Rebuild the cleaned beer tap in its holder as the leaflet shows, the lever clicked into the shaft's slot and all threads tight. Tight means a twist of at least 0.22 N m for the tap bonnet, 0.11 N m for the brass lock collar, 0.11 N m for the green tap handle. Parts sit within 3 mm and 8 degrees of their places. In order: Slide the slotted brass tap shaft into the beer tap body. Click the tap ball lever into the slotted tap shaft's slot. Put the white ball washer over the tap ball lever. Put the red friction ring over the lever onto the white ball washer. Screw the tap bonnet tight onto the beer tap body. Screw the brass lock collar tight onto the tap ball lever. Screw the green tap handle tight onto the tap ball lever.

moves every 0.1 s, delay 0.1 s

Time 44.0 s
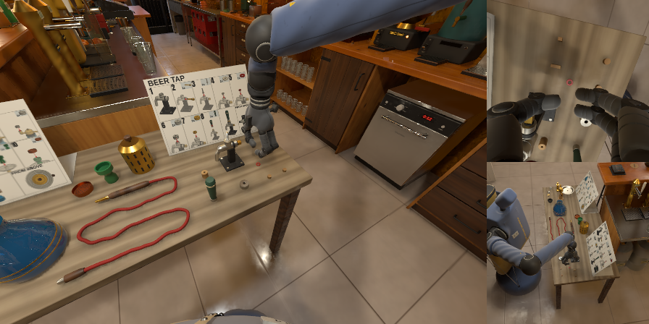C545 R511615376500600499557500418022t500477659i515521660m485522660e606489341 E502545

R500518498501502500500
R499509499
hold
hold
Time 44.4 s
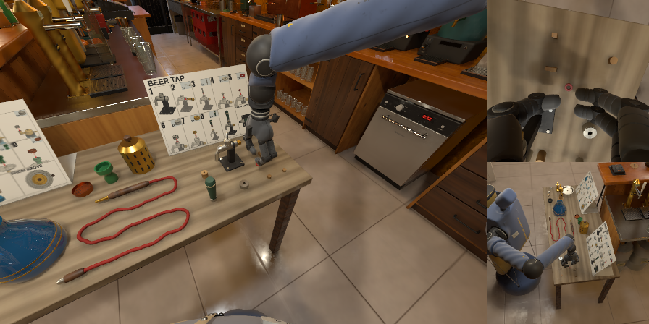C545 R512620376499600500555500417022t500477659i515521660m485522660e607493343 E502545

hold
R499506498
R499513497
R499518497
R499518498
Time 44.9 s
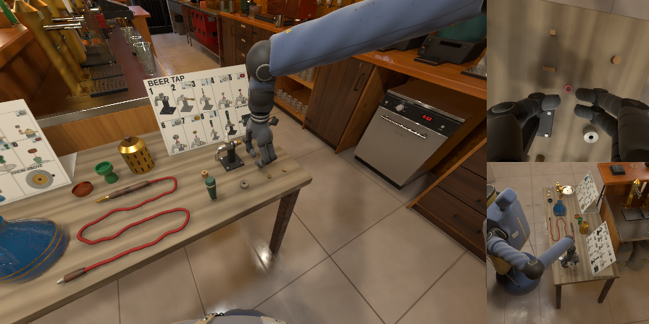C545 R512625375500600500555500417022t500477659i515521660m485522660e606497345 E502545

R499516498
R499512498
R499507499
R499504499
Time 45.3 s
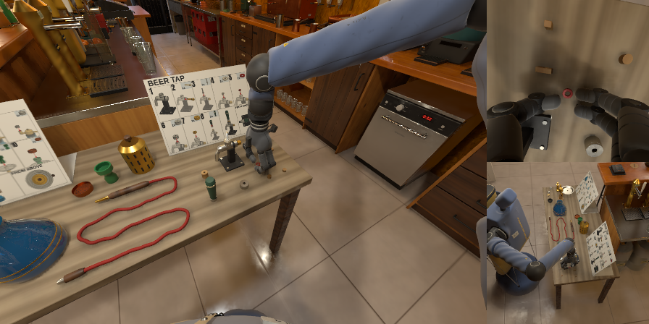C545 R512631375500600500555500417022t500477659i515521660m485522660e606501347 E502545

hold
R499500499
hold
Ri500501500
hold
R499498499
R499497500
R500497500
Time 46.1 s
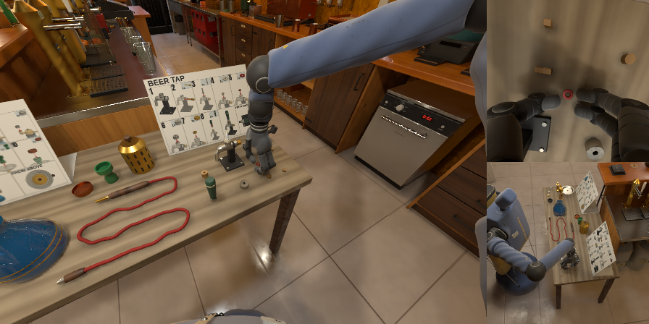C545 R512631375499600500555500417022t500477659i515522660m485521660e606501347 E502545

hold
R500500499
R499501499
hold
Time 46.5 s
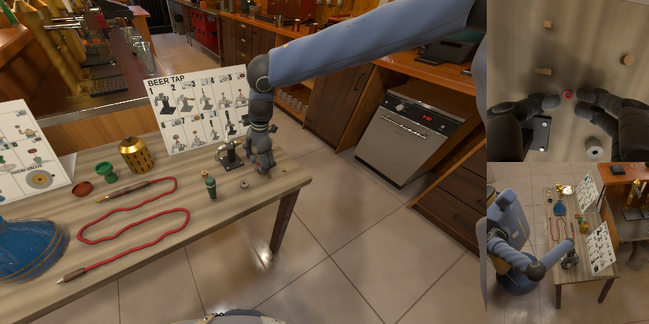C545 R512631375500600500555500417022t500477659i515522660m485522660e606501347 E502545

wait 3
Rt500504500i500496500m500496500
Rt500505500i500495500m500495500
Rm500495500
Rt500504500i500495500m500495500
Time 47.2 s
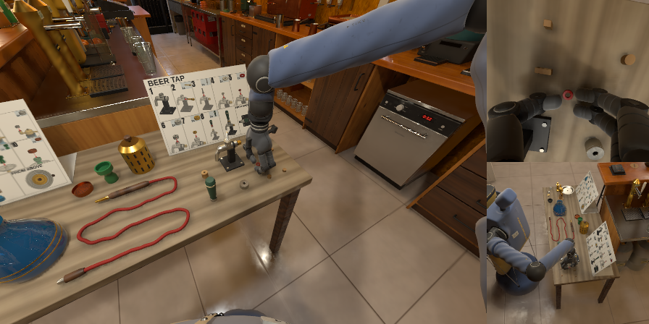C545 R512632375499600500555500417015t500481659i515518660m485518660e606501347 E502545

Ri500495500m500495500
Rt500503500i500495500m500495500
Rt500499500i500499500m500495500
Ri500500499m500495500
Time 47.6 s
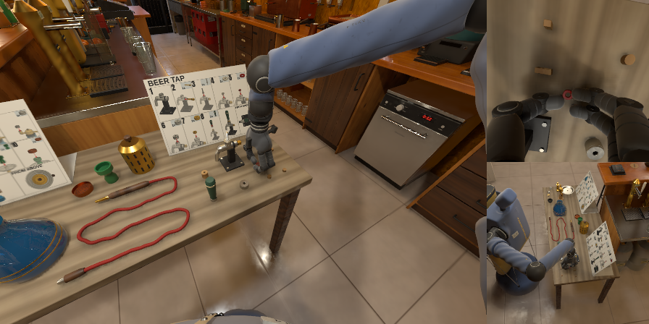C545 R512631375500600500555500417008t500483659i515515661m485512660e606501347 E502545

Rm500495500
Rt500502499i500498499m500500499
R499498499t500503499i500497499m500501499
hold
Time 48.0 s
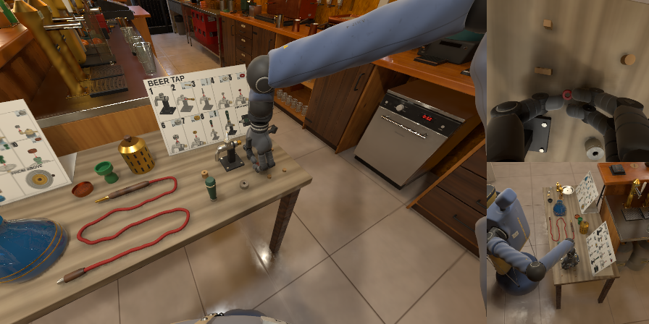C545 R512632375500600500555500417007t500483659i515515660m485509659e606501347 E502545

R499499499t500503499
hold
Ri500496499
Rm500499500
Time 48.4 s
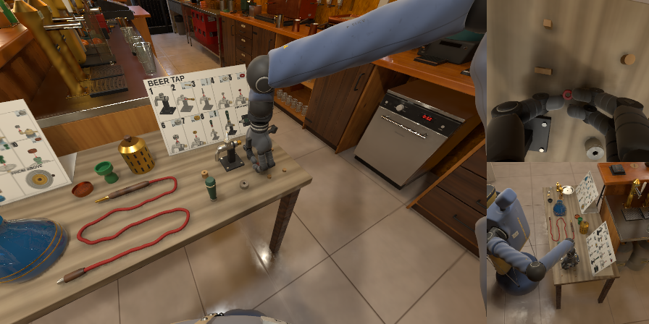C545 R512632375500600500555500417007t500483659i515515660m485510659e606501347 E502545

hold
hold
R499495500
R499490500
R500483499
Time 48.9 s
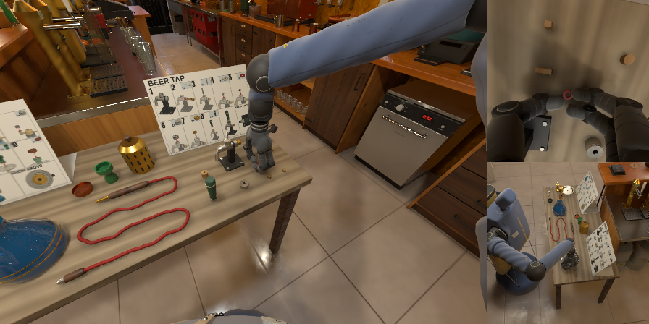C545 R512630375500600500555500417006t500483659i515515661m485509659e606500347 E502545

R500476499
R499465500
R498455500e501474487
R496445500e499468484
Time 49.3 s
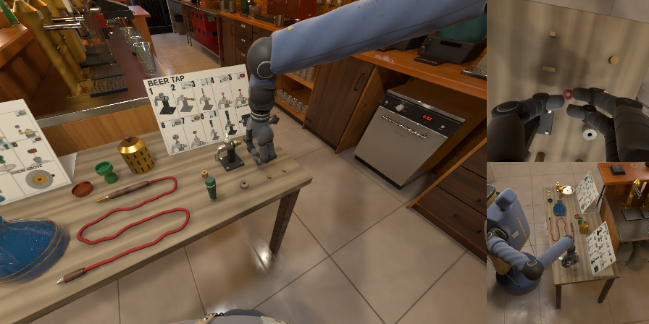C545 R512617375499600500555501417006t500483659i515515661m485509659e608492342 E502545

R494440499e497468483
R489440500499499499500e492469485
R481444500499498499500e482468487
R464463501499498499500e462465492
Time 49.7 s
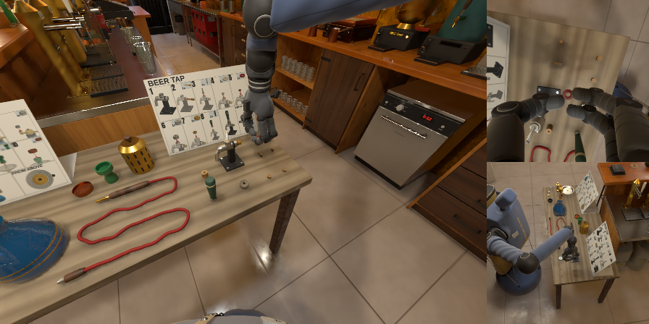C545 R507592376500600500556500417006t500483659i515515661m485509659e604478335 E502545

R450482502500498499500e450474501
R448495502500498499500e451489509
R456499502e462500511
R469500501e474503509
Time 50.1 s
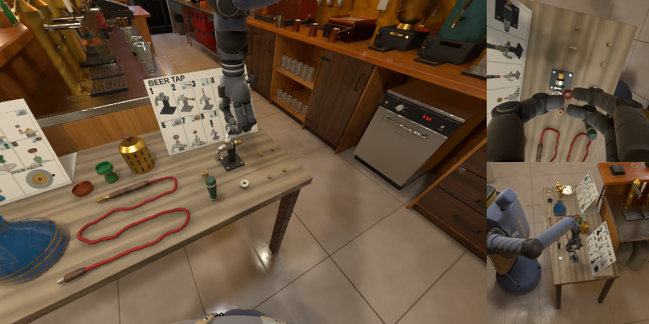C545 R489588377501600499558499419006t500483659i515515661m485509659e585470337 E502545

R479499500
R489498499
hold
R499499499
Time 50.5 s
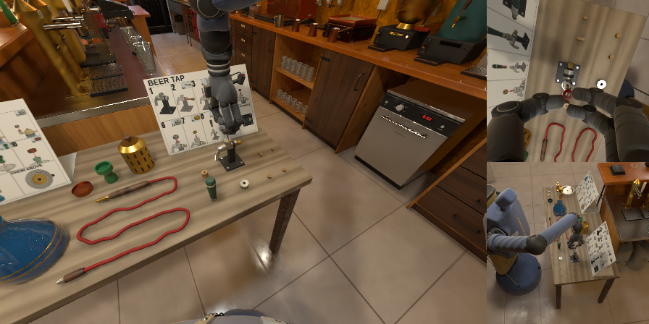C545 R483588377501600500558499419006t500483659i515515661m485509659e580470338 E502545

hold
R499500499
R498505499
R498511499501499501500
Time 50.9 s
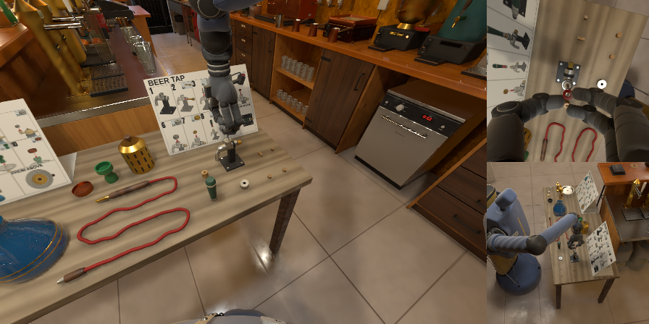C545 R483589377500600500558500419006t500483659i515515661m485509659e580471339 E502545

R498512499
R499509499
R498507499
R498507499t500502499i500495497
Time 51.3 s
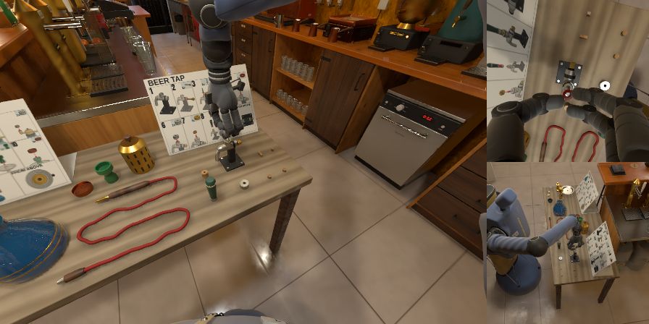C545 R483593377500600500559501419006t500483659i515515661m485509659e581474341 E502545

R499510499
R499513499
R499514499
R499511499t500502499i500497498
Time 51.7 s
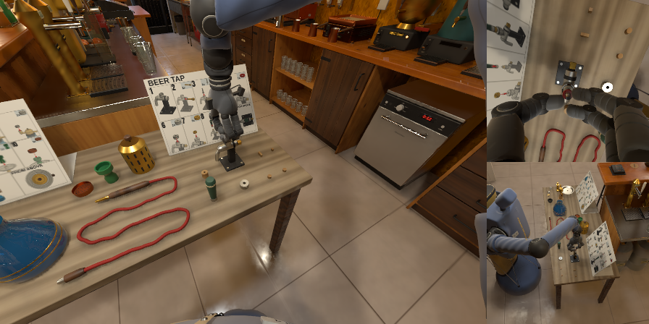C545 R482598377500600500559501419006t500483659i515515660m485509659e580477343 E502545

R499506499t500501500i500499500
Rt500499500i500501500m500501500
Rt500497500i500502500m500503500
R499499499t500496500i500504500m500504500
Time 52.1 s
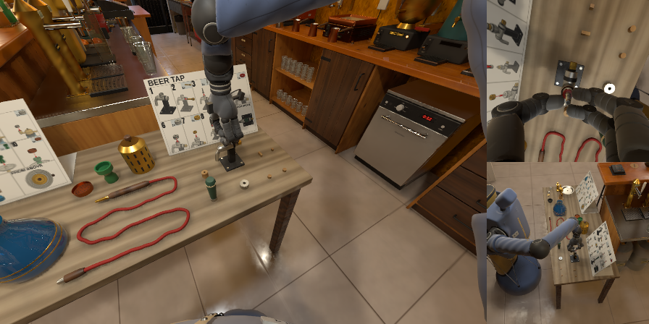C545 R482600377499600500559501419008t500482659i515516660m485510659e580478343 E502545

Rt500496500i500505500m500510501
hold
Ri500502500
hold
